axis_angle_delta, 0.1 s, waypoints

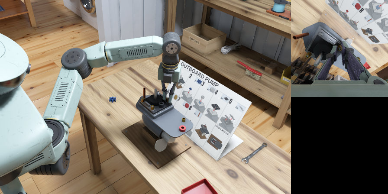R 758 32 261, 0 0 -100, 61 -79 0, 12. Base. Camera 112 -639 1008, 48 61 -63, 79 -61 0

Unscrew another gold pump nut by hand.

position: 0.1 0.0 0.0; rotation: 0.00 0.00 1.00 42.0; gripper: 0.7
base: 0.0 -0.1 0.0
